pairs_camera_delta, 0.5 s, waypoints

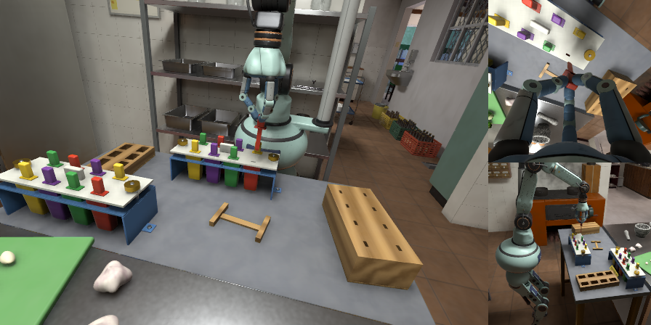R 40 -116 579, -6 90 44, 97 17 -20, 8, tips 0 -11 145, 12 6 146, -10 5 146. Base. Camera 383, 8 -89 -45

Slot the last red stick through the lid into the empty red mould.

position x=-8 y=+12 z=+11 rotation rx=+0.4 ry=-1.9 rz=-0.3 grip=-8 thumb thumb_x=+0 thumb_y=+9 thumb_z=-5 index index_x=-18 index_y=-6 index_z=-10 middle middle_x=+18 middle_y=-5 middle_z=-10 | base forward=+0 left=+0 turn_left=+0.0
